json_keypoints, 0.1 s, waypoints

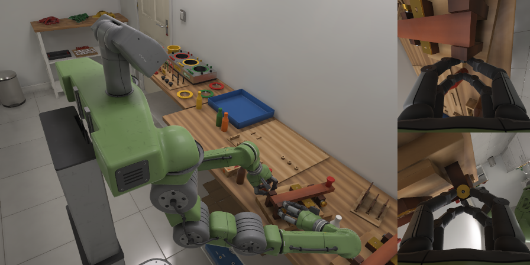R 535 -236 107, 5 92 -38, -89 21 40, 20, tips 18 -18 146, 18 18 147, -18 6 143, -18 -6 143. L 551 -117 93, 50 -13 -86, -83 20 -51, 8, tips 18 12 146, 18 -12 146, -18 -7 145, -18 4 145. Base. Camera -140 -634 961, 44 67 -59, 85 -52 4
{"right": {"points": [529.3, -347.1, 153.0, 553.2, -240.6, 99.2, 517.5, -232.0, 115.4], "thumb": [17.9, -18.4, 146.4], "index": [18.4, 17.7, 146.6], "middle": [-18.4, 6.4, 142.9], "ring": [-18.4, -6.1, 142.8]}, "left": {"points": [491.8, -101.8, 195.8, 539.5, -114.3, 85.5, 563.0, -120.0, 99.9], "thumb": [18.4, 11.7, 145.7], "index": [18.4, -12.4, 145.6], "middle": [-18.4, -6.6, 145.0], "ring": [-18.4, 3.6, 145.0]}, "base": [0.0, 0.0, 0.000]}

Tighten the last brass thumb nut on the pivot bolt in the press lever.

{"right": {"points": [532.1, -347.4, 149.1, 552.8, -240.5, 94.6, 517.4, -231.9, 113.6], "thumb": [18.1, -20.1, 146.3], "index": [18.4, 18.0, 145.6], "middle": [-18.4, 7.0, 142.3], "ring": [-18.4, -6.6, 142.2]}, "left": {"points": [491.3, -102.1, 195.3, 543.0, -115.6, 87.4, 559.6, -119.7, 97.7], "thumb": [18.4, -3.3, 138.4], "index": [17.4, 10.3, 134.6], "middle": [-18.4, 15.5, 132.9], "ring": [-18.4, -17.2, 132.6]}, "base": [-0.1, 0.0, 0.000]}
